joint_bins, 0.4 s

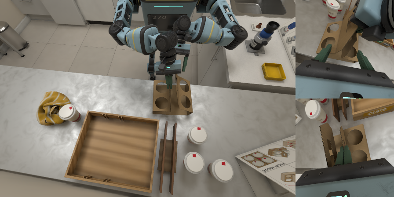R joints 114 6 -66 68 -123 88 59, 672 8 150, 47 14 -87, 0 -99 -16, 1. L joints 108 22 -72 117 -147 97 84, 566 38 153, 80 -9 -59, -1 -99 14, 80. Torso joints 389. Base. Camera 1021 -59 726, -43 -6 -90, -6 100 -4

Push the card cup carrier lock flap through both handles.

129 128 128 128 128 129 128 1 132 121 123 106 130 119 118 148 127 128 128 128
